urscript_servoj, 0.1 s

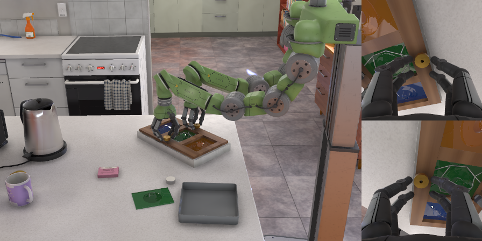R joints -21 3 58 54 115 153 74, 518 -27 65, 0 0 -100, 46 89 0, 37, tips 19 -26 146, 18 26 147, -18 25 147, -18 -25 146. L joints -9 28 35 48 56 -143 -80, 620 109 65, 0 0 -100, 83 56 0, 36, tips 18 26 146, 18 -26 147, -18 -25 147, -18 26 147. Torso joints 776. Base. Camera 229 1769 918, 17 -89 -42, -98 -19 -1
servoj([-0.3736, 0.0558, 1.0186, 0.9342, 2.0126, 2.6734, 1.2903]) # right
rq_move(180) # right
set_thumb([0.019, -0.026, 0.146]) # right
set_index([0.018, 0.026, 0.147]) # right
set_middle([-0.018, 0.025, 0.147]) # right
set_ring([-0.018, -0.025, 0.146]) # right
servoj([-0.1642, 0.4866, 0.6132, 0.8318, 0.9774, -2.4922, -1.4038]) # left
rq_move(183) # left
set_thumb([0.018, 0.026, 0.146]) # left
set_index([0.018, -0.026, 0.147]) # left
set_middle([-0.018, -0.025, 0.147]) # left
set_ring([-0.018, 0.026, 0.147]) # left
set_torso([0.776])
set_base([0.000, 0.000, 0.0000])

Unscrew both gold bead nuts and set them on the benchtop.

servoj([-0.3645, 0.0144, 1.0657, 0.9256, 2.0114, 2.6755, 1.7889]) # right
rq_move(181) # right
set_thumb([0.019, -0.026, 0.147]) # right
set_index([0.018, 0.027, 0.147]) # right
servoj([-0.1688, 0.4749, 0.5700, 0.9195, 1.0428, -2.5697, -1.8425]) # left
set_ring([-0.018, 0.025, 0.147]) # left
set_base([0.000, 0.000, -0.0001])
